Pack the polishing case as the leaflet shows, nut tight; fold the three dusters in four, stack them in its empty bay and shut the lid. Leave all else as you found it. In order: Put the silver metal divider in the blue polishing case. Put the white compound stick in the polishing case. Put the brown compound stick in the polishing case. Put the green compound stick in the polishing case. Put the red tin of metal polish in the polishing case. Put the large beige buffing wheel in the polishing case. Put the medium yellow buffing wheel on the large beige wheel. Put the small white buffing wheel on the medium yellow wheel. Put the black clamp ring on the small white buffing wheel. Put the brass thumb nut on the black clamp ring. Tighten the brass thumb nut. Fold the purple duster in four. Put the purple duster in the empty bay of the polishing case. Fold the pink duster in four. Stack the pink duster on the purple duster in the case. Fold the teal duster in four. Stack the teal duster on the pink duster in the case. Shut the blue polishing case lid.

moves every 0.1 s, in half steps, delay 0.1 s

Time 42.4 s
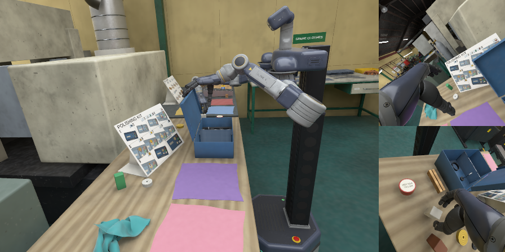C520 R517622662493598519533520408045t515517624i524577625m507577625r490540566l479539559e582567665 L502555488458591507589542484096t515512623i521394624m504394625r487393622l472396602e592556426

R502498498
hold
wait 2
R502518498
R502536498
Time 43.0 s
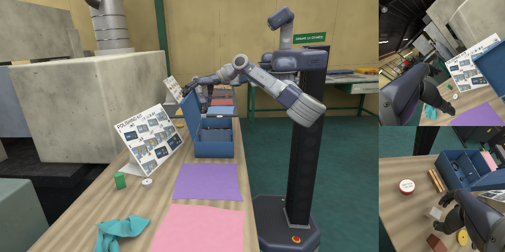C520 R517622662493598519533520408045t515517624i524577625m507577625r490540566l479539559e582567665 L502555488458591507589542484096t515512623i521394624m504394625r487393622l472396602e592556426

R502544498502498500500
R502540498
R502524498
R504508498
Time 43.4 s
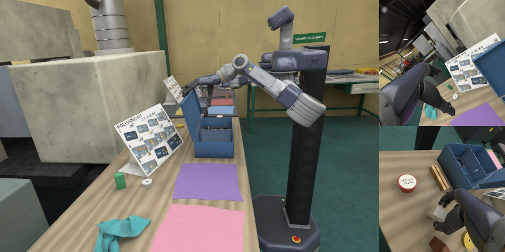C520 R517631662493598520534521408045t515517624i524577625m507577625r490540566l479539559e582571663 L502555488458591507589542484096t515512623i521394624m504394625r487393622l472396602e592556426

hold
hold
Rt500504500i500496500m500496500
Rt500505500i500495500m500495500
Ri500495500
